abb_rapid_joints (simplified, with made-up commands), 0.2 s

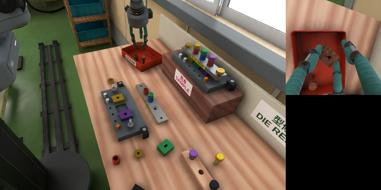R joints -36 23 65 71 17 37 16, 691 284 91, 19 28 -94, 50 80 34, 54. Torso joints 865. Base. Camera 336 -571 580, 28 65 -70, 92 -39 1
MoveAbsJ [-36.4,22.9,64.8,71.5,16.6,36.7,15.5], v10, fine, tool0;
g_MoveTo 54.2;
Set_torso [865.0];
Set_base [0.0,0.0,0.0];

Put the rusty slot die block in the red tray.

MoveAbsJ [-36.2,22.8,66.1,71.1,17.7,35.9,14.3], v30, fine, tool0;
g_MoveTo 46.0;
Set_base [0.0,0.1,0.0];
